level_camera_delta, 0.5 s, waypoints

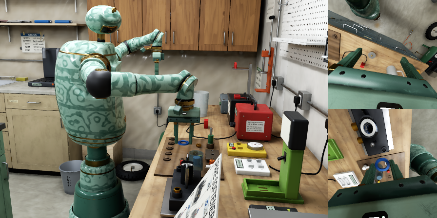R 76 377 1048, 0 100 0, -100 0 10, 40. L -41 232 1830, 0 100 0, -4 0 100, 110. Base. Camera 542, 0 24 97, 100 -1 0

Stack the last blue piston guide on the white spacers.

R508504408500500500491 L501500500 B500500499
